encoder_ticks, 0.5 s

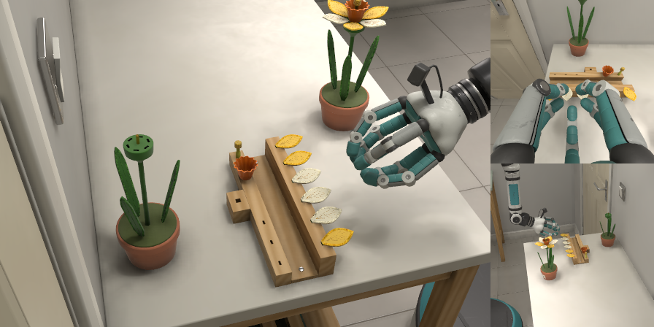R joints -1 52 132 1 -64 144, 596 5 131, 87 0 -49, -40 -59 -70, 30, tips 0 -23 147, 22 -7 147, 14 18 147, -13 18 147, -22 -7 147. Torso joints 807. Base. Camera 929 560 704, -20 -71 -68, -96 27 0
2042,2637,3544,2055,1323,3688,30,0,-23,147,22,-7,147,14,18,147,-13,18,147,-22,-7,147,807,0,0,2048

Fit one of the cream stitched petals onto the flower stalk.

2043,2637,3544,2054,1324,3688,30,0,-24,147,22,-7,147,14,19,147,-13,19,147,-22,-8,147,807,-15,16,2048
